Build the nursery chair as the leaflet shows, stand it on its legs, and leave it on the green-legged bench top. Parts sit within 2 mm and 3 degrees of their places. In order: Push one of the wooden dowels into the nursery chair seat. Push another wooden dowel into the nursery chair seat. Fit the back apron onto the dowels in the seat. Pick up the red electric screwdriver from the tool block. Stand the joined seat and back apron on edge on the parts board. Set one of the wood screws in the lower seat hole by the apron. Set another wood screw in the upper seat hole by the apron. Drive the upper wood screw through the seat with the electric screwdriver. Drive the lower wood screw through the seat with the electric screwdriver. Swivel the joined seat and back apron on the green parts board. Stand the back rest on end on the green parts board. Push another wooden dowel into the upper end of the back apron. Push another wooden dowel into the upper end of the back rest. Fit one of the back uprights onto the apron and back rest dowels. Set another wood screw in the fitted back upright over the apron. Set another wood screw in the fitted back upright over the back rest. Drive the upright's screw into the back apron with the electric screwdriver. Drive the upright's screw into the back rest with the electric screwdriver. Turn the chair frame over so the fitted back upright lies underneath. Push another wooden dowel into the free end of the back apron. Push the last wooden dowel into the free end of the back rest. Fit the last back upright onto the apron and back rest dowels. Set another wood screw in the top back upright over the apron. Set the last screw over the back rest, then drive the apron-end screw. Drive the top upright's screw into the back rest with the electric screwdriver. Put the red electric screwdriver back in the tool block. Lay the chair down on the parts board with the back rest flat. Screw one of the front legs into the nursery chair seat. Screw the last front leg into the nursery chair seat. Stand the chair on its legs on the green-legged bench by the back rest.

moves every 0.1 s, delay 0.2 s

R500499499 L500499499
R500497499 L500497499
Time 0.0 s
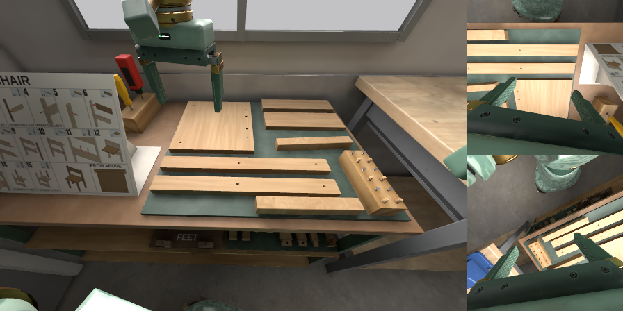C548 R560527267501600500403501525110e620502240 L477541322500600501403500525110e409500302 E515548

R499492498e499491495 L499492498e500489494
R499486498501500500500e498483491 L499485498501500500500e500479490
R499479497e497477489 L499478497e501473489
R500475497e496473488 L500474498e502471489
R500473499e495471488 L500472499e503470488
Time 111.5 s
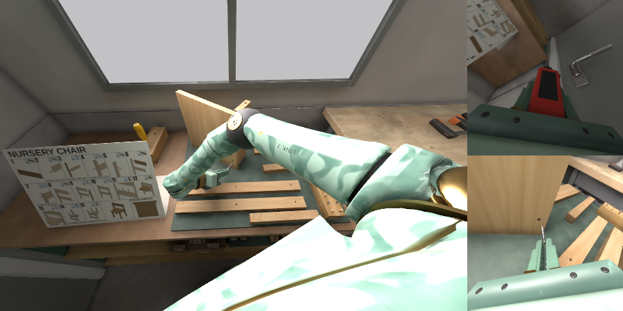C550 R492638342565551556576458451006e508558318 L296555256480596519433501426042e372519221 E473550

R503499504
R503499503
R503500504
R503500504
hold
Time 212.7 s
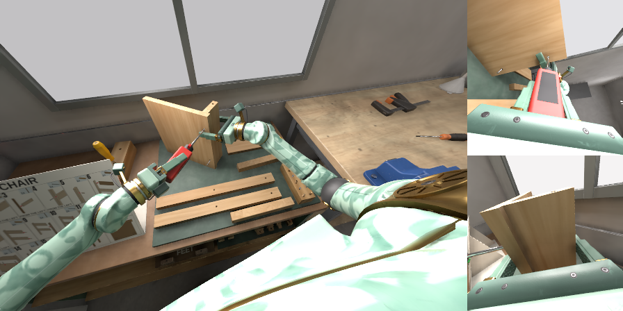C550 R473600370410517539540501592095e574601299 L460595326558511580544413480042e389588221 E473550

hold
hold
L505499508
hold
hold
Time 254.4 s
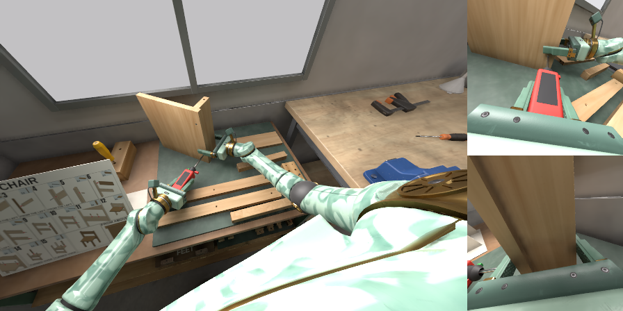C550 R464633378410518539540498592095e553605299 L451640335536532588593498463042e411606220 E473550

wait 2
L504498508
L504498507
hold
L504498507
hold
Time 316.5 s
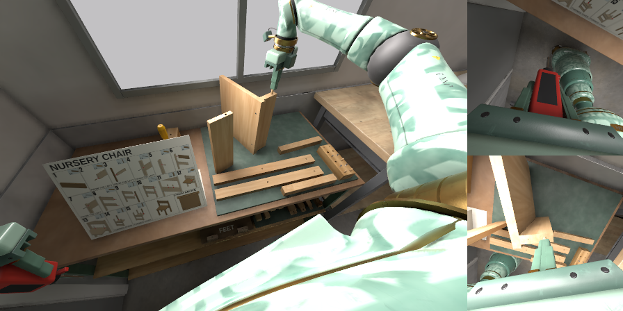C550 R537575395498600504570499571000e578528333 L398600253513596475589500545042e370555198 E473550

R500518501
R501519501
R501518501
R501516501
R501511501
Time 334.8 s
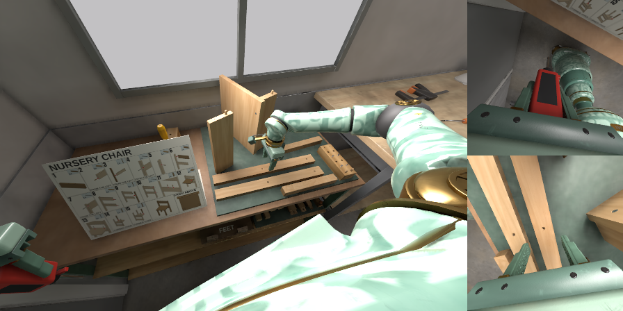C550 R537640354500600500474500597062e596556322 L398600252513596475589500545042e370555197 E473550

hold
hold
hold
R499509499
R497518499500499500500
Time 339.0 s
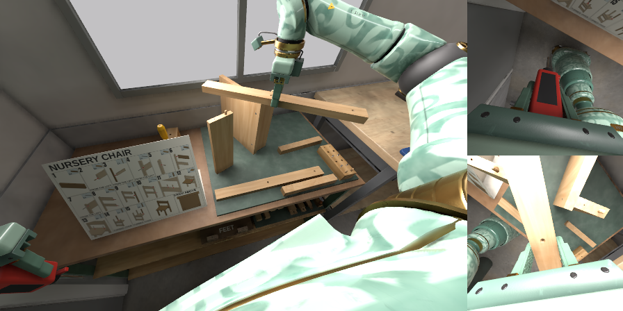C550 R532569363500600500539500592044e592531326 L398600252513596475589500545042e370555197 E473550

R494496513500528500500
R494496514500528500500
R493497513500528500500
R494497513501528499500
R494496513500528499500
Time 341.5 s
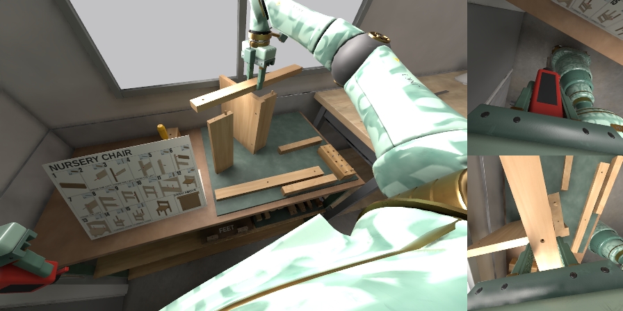C550 R518571392501600500561499420044e562530336 L398600252513596475589500545042e370555197 E473550

R518501487502500498500
R521503485
R518504487501500499500
R510506492
R503506497
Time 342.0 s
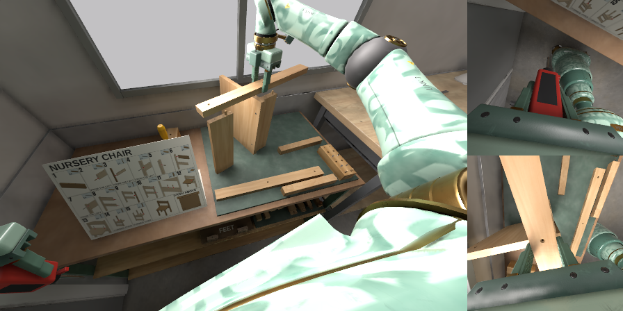C550 R523572388502600502561500420044e571531335 L398600252513596475589500545042e370555197 E473550

R500505499
R500503499
R501502499
R501503499500500500500
R501505500500500500500
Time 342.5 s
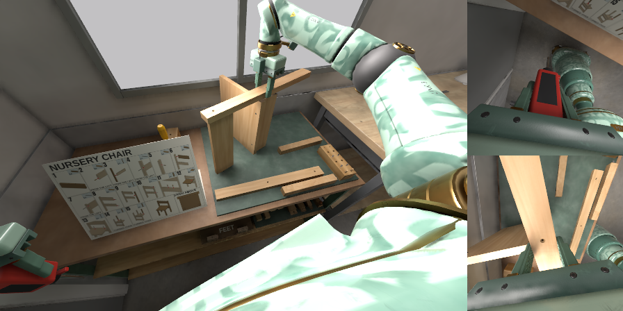C550 R526576386503600502561500421044e575533334 L398600252513596475589500545042e370555197 E473550

R501505500500500500500
R501505499
R501504499500500499500
hold
hold
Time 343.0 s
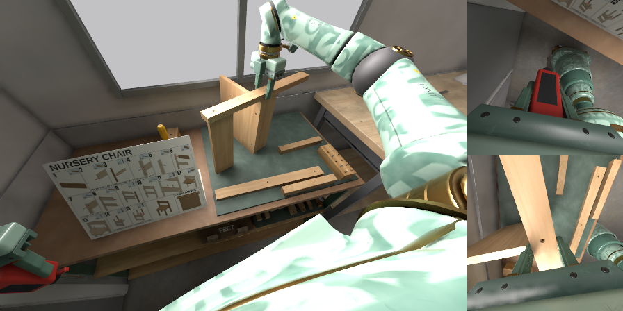C550 R526577387500600501561501421044e575534334 L398600252513596475589500545042e370556198 E473550

R501507499
R502510499
R502512499
R502514500
R502516500
R502518500
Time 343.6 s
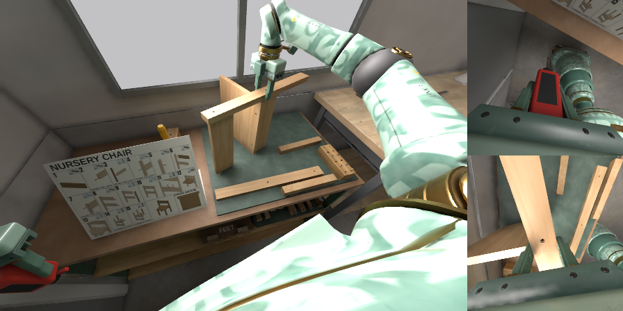C550 R526578387500600501561501421044e575535334 L398601253513596475589500545042e370556198 E473550

R502518500
hold
hold
R501508499
R501502499499501499514
R501500499
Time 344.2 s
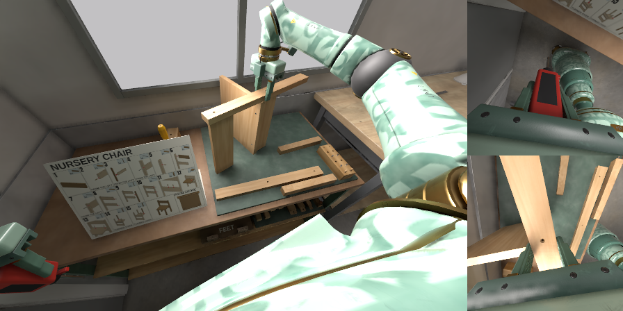C550 R526579387500600502561501421044e575536335 L398601253513596475589500545042e370556198 E473550

hold
hold
R500497499
R500487500
R502477501500500500460
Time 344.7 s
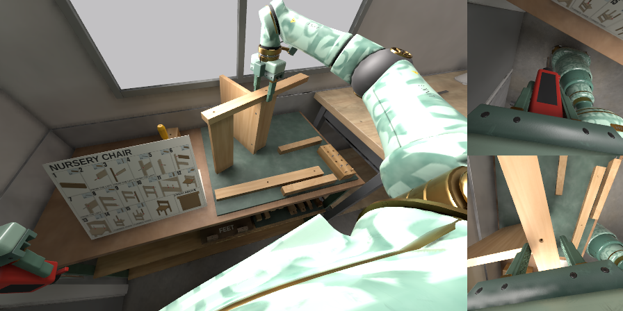C550 R526579386501600501561500420058e575535334 L398600252513596475589500545042e370555198 E473550

R513479508500500500460
R524489515500499500460
R527499518500500500479
R523504516
R513508509
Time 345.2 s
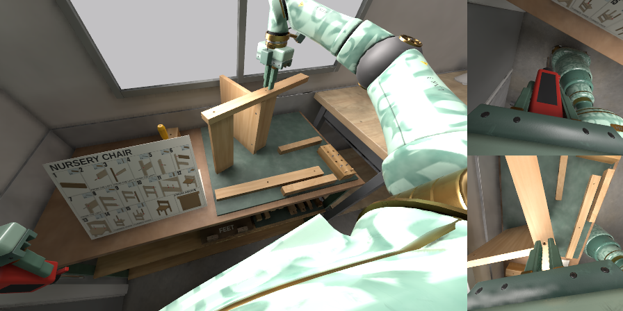C550 R532571391501600501561500421000e575530334 L398600252513596475589500545042e370555198 E473550

R505510503
R501511500
R501512500
R501516501
R501519501
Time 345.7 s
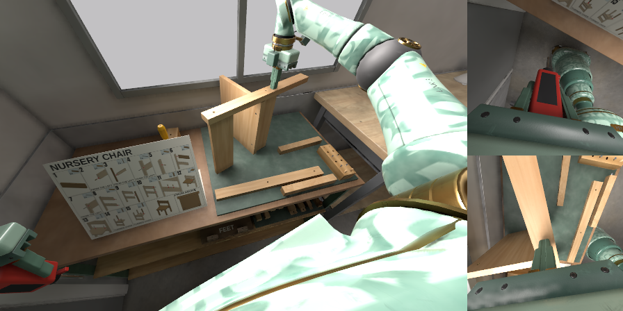C550 R537574395501600501561500421000e575531334 L398600253513596475589500545042e370556198 E473550

R501519501
R501518501
R501513501
R501508501
R501507500
hold
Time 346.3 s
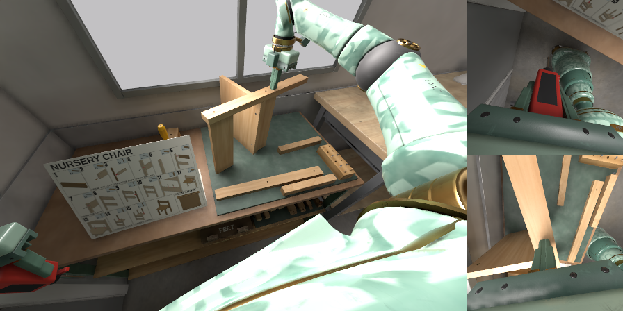C550 R537574395501600501561501420000e575532335 L398601253513596475589500545042e370556198 E473550

R500507499500500500500
hold
hold
hold
R499496499
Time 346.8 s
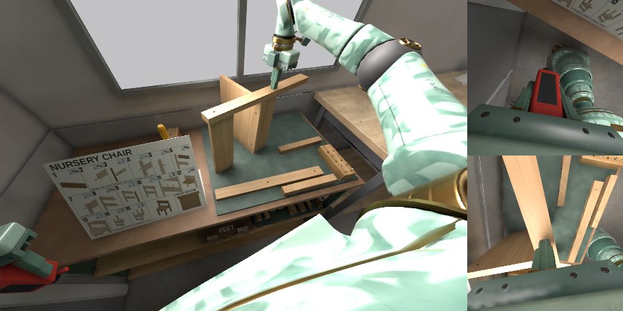C550 R537574395500600501561501420000e576532334 L398600253513596475589500545042e370556198 E473550

R497486497
R487483490
R476488480
R467496473
R463500471
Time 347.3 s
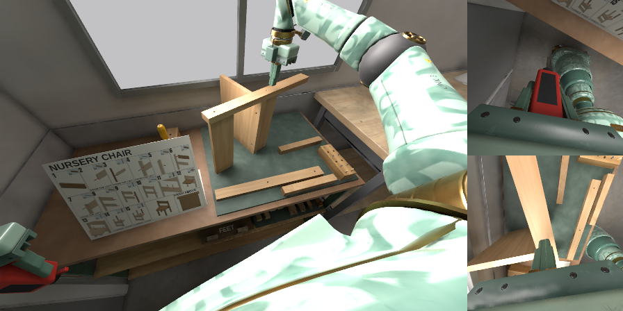C550 R533569391501600501561500420000e575529334 L398600252513596475589500545042e370555197 E473550

R461503471
R461502470499500500500
R461502470
R461502470
R461503470
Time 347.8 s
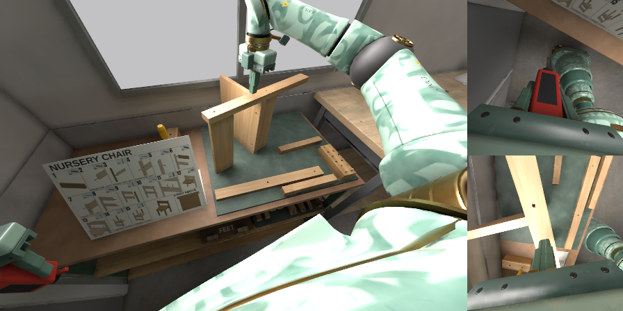C550 R514570376501600501561500420000e572531335 L398600252513596475589500545042e370555197 E473550

R463503470
R469503475
R476505481
R487508490500500500500e488509502
R496511496
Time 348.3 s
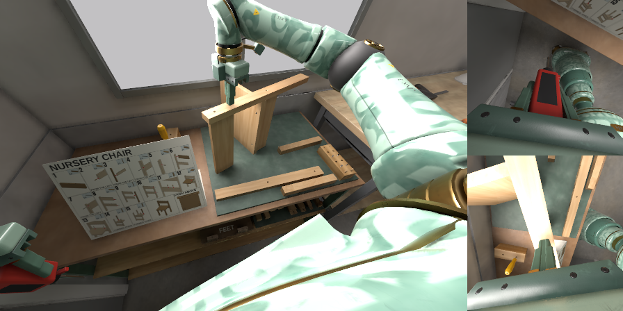C550 R495571362501600501561500420000e562533336 L398600252513596475589500545042e370555198 E473550

R501511499
R502513501
R502516502
R503519502
hold
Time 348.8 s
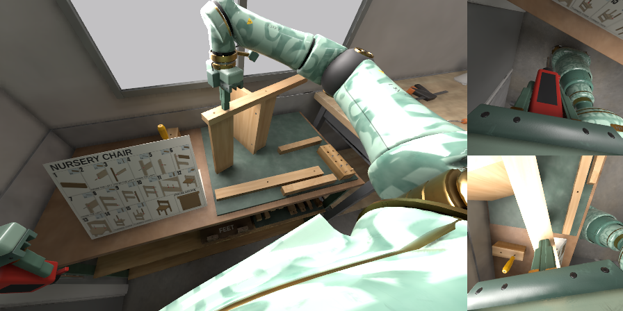C550 R492574360500600501561501421000e560536338 L398600253513596475589500545042e370556198 E473550

hold
R503512503
R503507503
R503506503499500499500
hold
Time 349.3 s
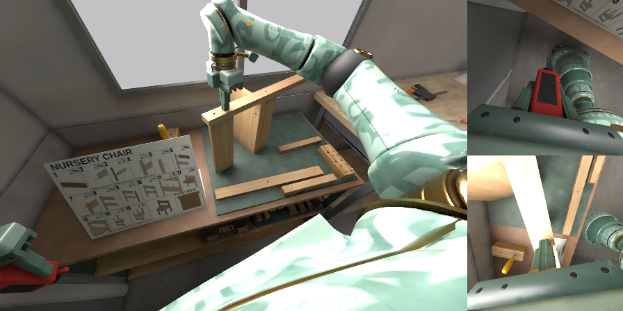C550 R492574360500600501561501421000e560536337 L398601253513596475589500545042e370556198 E473550

hold
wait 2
R504494502
R507484502500501500520
R520482502500503500500
R536489501500506500500
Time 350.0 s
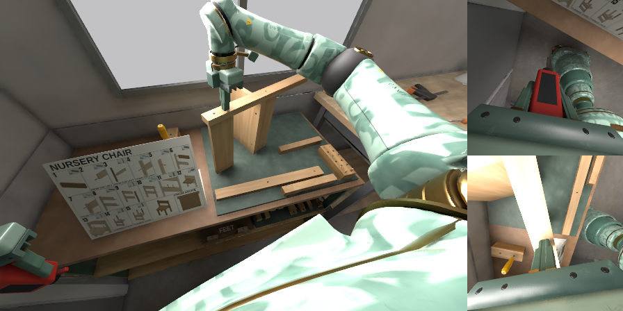C550 R493574360501600501561500421000e559535337 L398600252513596475589500545042e370555198 E473550

R549496501500508500500
R555500502500510500500 L501499500
R556502502500510500500
R556503502500510500500
R556503502499510500500
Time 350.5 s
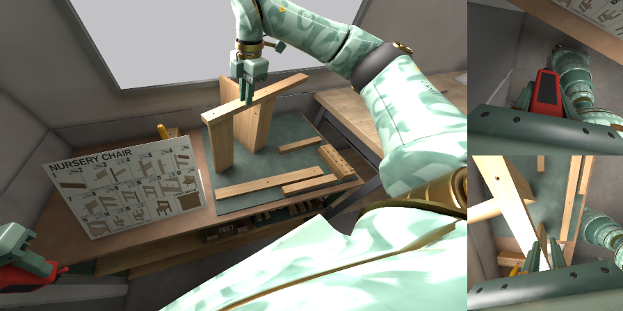C550 R511569361501600501551500414020e576533334 L398600252513596475589500545042e370555197 E473550

R556504502499510500500
R556507502500510500500
R555511502500510500500
R553517502500510500500
R551522502500511499500
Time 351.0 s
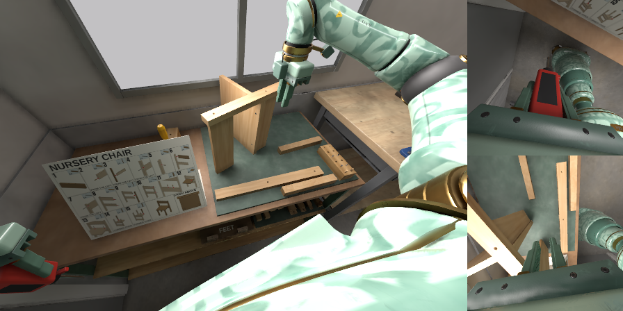C550 R541571363500600501535501406020e599535323 L398600252513596475589500545042e370555197 E473550

R548528502500511499500
R545532502500510500500
R542536502500510500500
R540538502500510500500
R540539502500510500500
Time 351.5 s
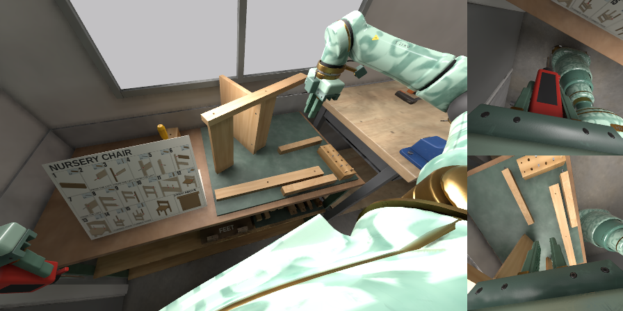C550 R567584364500600500517500401020e614538309 L398600252513596475589500545042e370555197 E473550

R540539502500510500500
R540539501501510500500
R539539501501510500500
R539538502500510500500
R539539502500510499500
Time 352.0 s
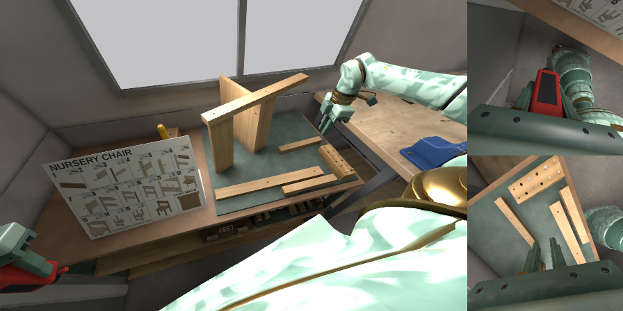C550 R587605365500600500499500400020e620539301 L398600252513596475589500545042e370555197 E473550

R539539502501510499500
R538538502501509500500
R534533502500508500500
R527526501500507500500
R516516501
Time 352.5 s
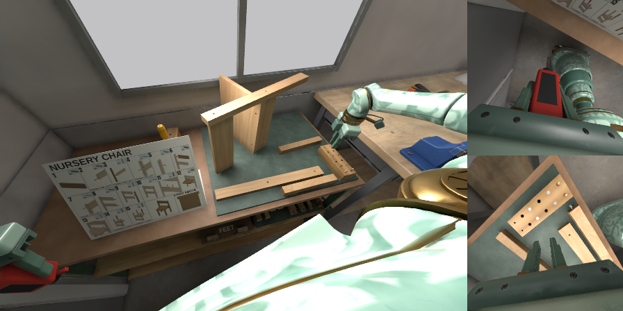C550 R608625366500600500481500402020e620541301 L398600252513596475589500545042e370555197 E473550

R508508500501502500500
hold
hold
R500499500
hold
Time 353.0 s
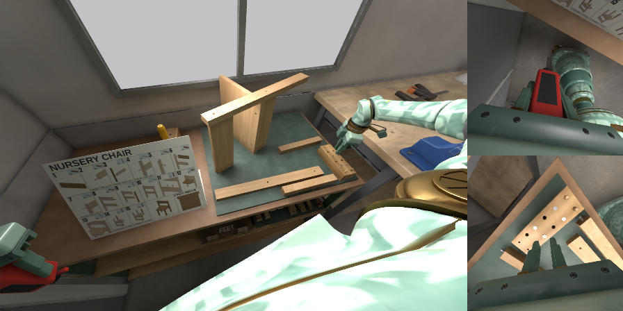C550 R616633367500600500474500403020e619544303 L398600252513596475589500545042e370555197 E473550

R500501500
R500509500
R500517500
R500519500
R501516500
R500513500
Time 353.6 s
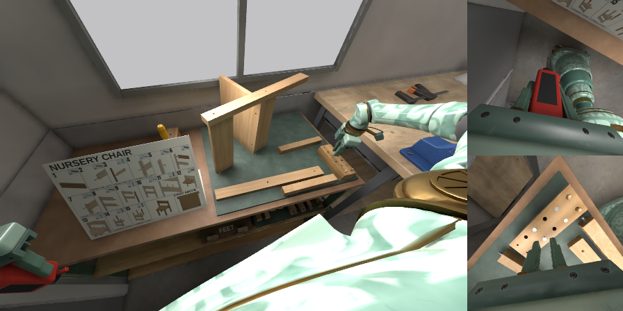C550 R616638367500600500474500403020e618545304 L398600252513596475589500545042e370555197 E473550

R500511500
R500507499
hold
hold
R501500500500500500497
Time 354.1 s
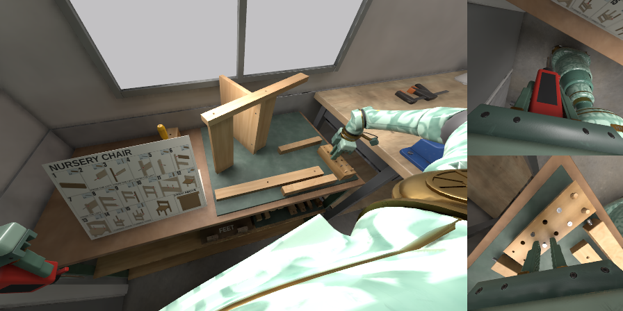C550 R616644367500600500474500403020e615548306 L398600252513596475589500545042e370555197 E473550

R501500500500500500497
R500500500500500500497
hold
R500499499500500500497
hold
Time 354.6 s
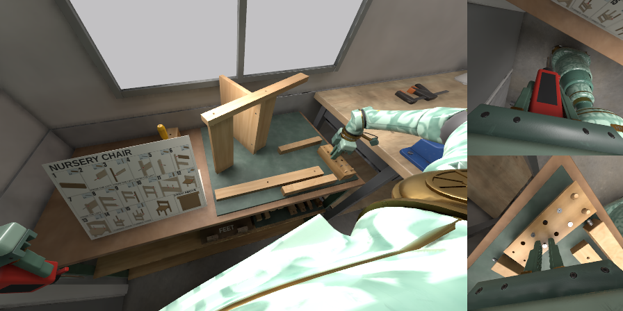C550 R616644367500600500474500403014e615549306 L398600252513596475589500545042e370555197 E473550

R500499500500500500497
R500500500
R500500500500500500497
hold
hold
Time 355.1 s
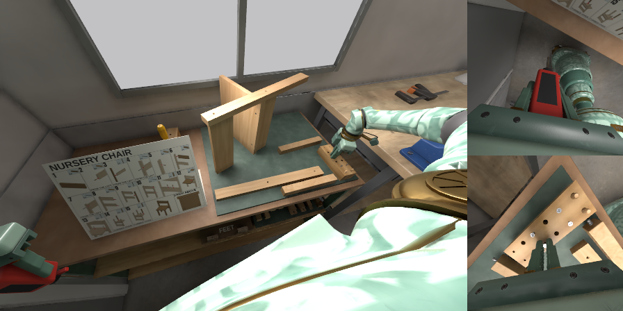C550 R616644367500600500474500403006e615548306 L398600252513596475589500545042e370555197 E473550

hold
hold
hold
hold
hold
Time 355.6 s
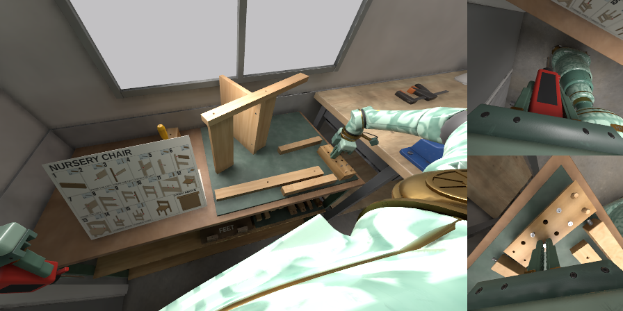C550 R616644367500600500474500403006e615549306 L398600252513596475589500545042e370555197 E473550

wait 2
R501488499
R500476499
R499469500
R497469500
R487467503500497500500
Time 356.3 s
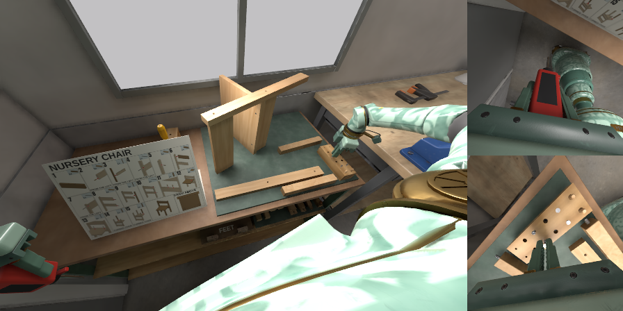C550 R616639366500600500474500403006e617546304 L398600252513596475589500545042e370555197 E473550

R475465506500495500500
R467462507499494500500
R464461508499493500500
R462460509500493500500
R462460509500493501500
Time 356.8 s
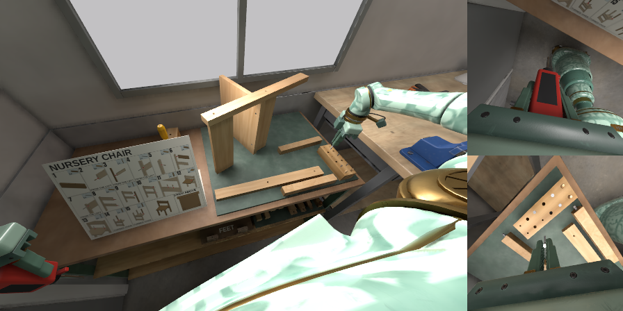C550 R607621369500600500480500402006e619541302 L398600252513596475589500545042e370555198 E473550

R462460509499493501500
R462460509499493500500
R461460509500492500500e486496519
R460461509500492500500
R460462510500493500500
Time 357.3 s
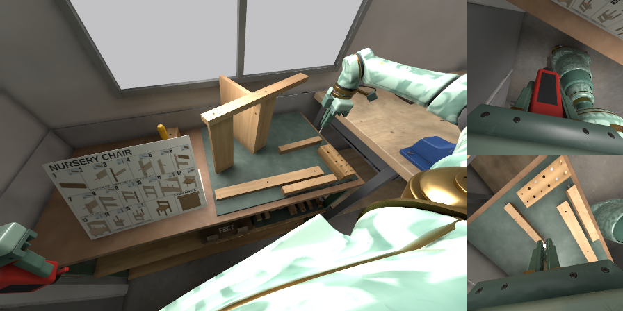C550 R587600374500600500492500400006e615541307 L398600252513596475589500545042e370555198 E473550

R459464510499493500500
R459465510499493501500
R457465510500493501500
R457466510500493500500
R456467511500493500500
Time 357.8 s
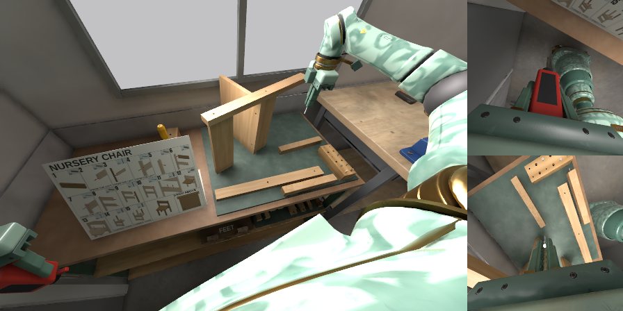C550 R566580379500600500506500400006e604537319 L398600252513596475589500545042e370555197 E473550

R456468511500492500500
R456468511500492500500
R456467510500493500500e458473515
R458471510501494500500e458474510
R470491507501495500500
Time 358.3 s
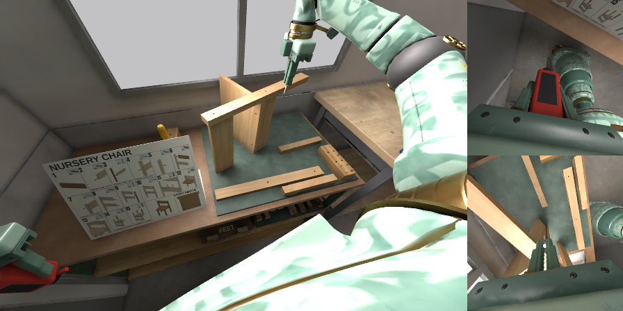C550 R543563385501600499519499402006e585528330 L398600252513596475589500545042e370555197 E473550

R485512504
R495517502
R499509501
hold
hold
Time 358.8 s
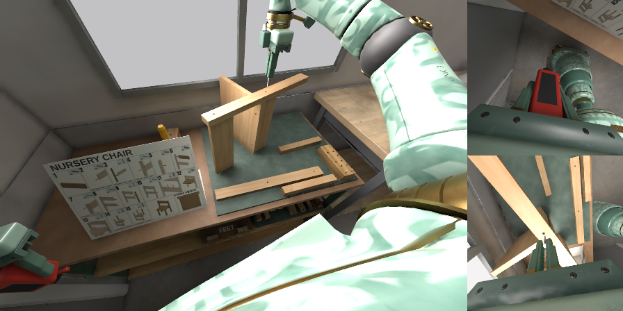C550 R529561389501600500526499403006e573524333 L398601252513596475589500545042e370556197 E473550

hold
hold
hold
hold
R501504501500500501500
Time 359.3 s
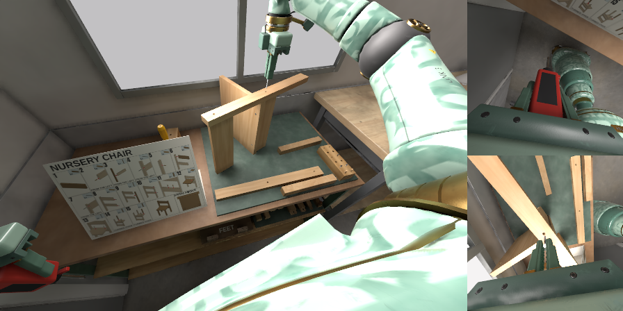C550 R529562389501600500526500403006e573525334 L398601253513596475589500545042e370556197 E473550

R502509502500500502500
R502509502
R500506500
R499504499
R499503499
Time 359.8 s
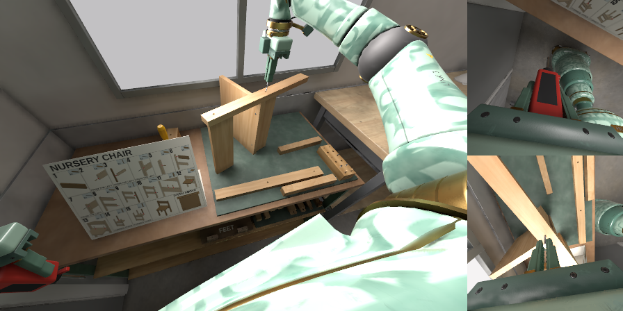C550 R530565389499600500525500403006e573527334 L397601253513596475589500545042e370556197 E473550

R500504500
R501504500
R501503499
R501500499500500500506
hold
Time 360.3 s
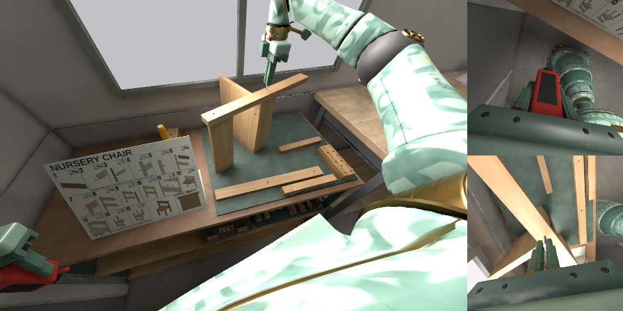C550 R529567389499600500525500403006e574528334 L398601253513596475589500545042e370556198 E473550

hold
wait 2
R500503500
R500506500
R500507500
R501506499500500500512
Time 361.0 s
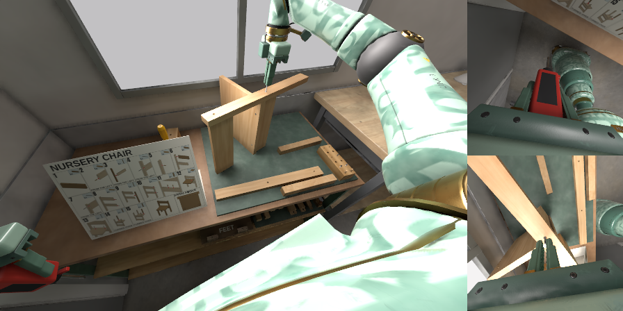C550 R529568389499600500525500403006e574529334 L398601253513596475589500545042e370556198 E473550

R501504499
hold
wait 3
R501498500
R500490499
R500482499
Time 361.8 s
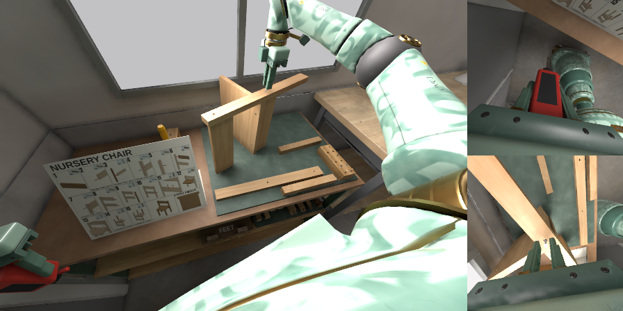C550 R529570389499600500526500403018e574530334 L398601253513596475589500545042e370556198 E473550

R500478499
R500479499
R500487499
hold
R501499500
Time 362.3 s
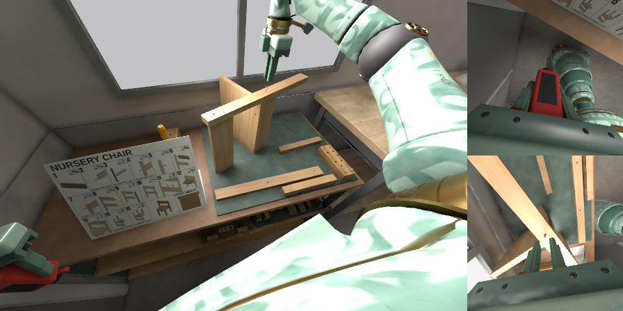C550 R529562389499600500525500403018e573525334 L398601253513596475589500545042e370556198 E473550

hold
R503500499
R516506496
R531512493
R544517490
R549519488
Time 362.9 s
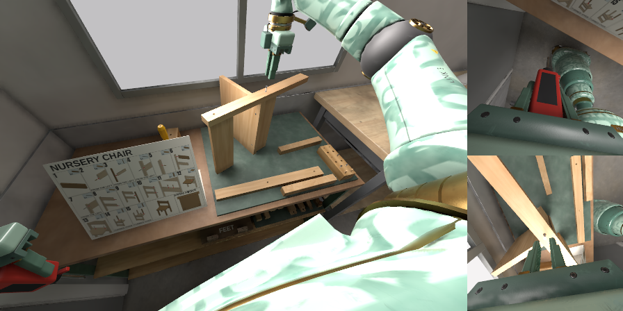C550 R532562389499600500526500403018e575525333 L398601253513596475589500545042e371556198 E473550

R551520488
R550521488500500500500
R550523488
R550525488
R548527489
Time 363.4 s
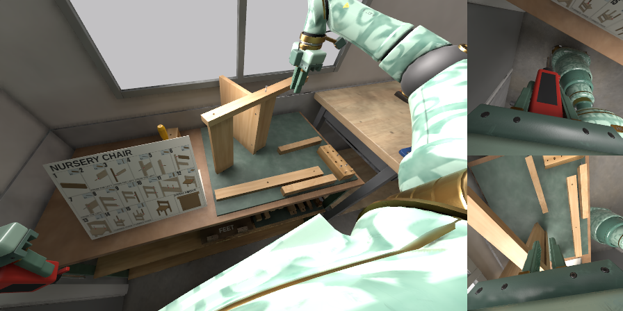C550 R556572383499600500525500403018e596532324 L398601253513596475589500545042e370556198 E473550

R545529490
R543533490
R542536490500500499500
R540538491
R538539492
